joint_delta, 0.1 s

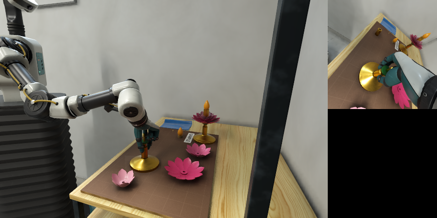R joints 39 40 64 65 -91 -62, 523 -465 83, -1 -1 -100, 64 77 -1, 18, tips 14 31 124, 24 63 126, 6 65 125, -9 40 60, -21 40 55. Torso joints 387. Base. Camera 414 -1097 407, 27 93 -26, 96 -28 1

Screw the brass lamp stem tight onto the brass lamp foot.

R382530657458628771485t503511497i498492498m499495498r499500497l500501498 B500500500
